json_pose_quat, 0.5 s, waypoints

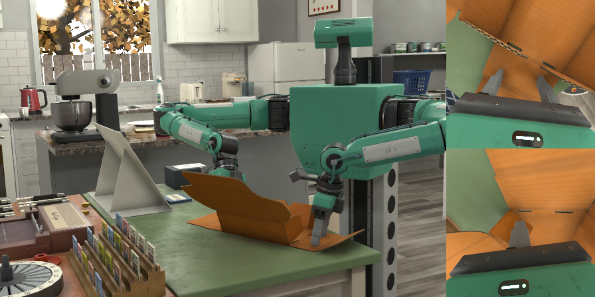R 561 -80 46, 34 40 -85, -94 7 -34, 0. L 527 179 16, 6 -20 -98, -95 -30 0, 68. Base. Camera 1717 888 457, -75 -64 -15, -65 76 -4
{"right": {"position": [0.561, -0.080, 0.046], "rotation": [0.272, -0.680, 0.681, 0.022], "gripper": 0.000}, "left": {"position": [0.527, 0.179, 0.016], "rotation": [0.061, 0.802, -0.589, 0.084], "gripper": 0.068}, "base": [0.000, 0.000, 0.000]}

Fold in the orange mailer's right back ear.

{"right": {"position": [0.587, -0.046, 0.037], "rotation": [0.272, -0.679, 0.682, 0.020]}, "left": {"position": [0.526, 0.179, -0.001], "rotation": [0.062, 0.804, -0.585, 0.082]}}
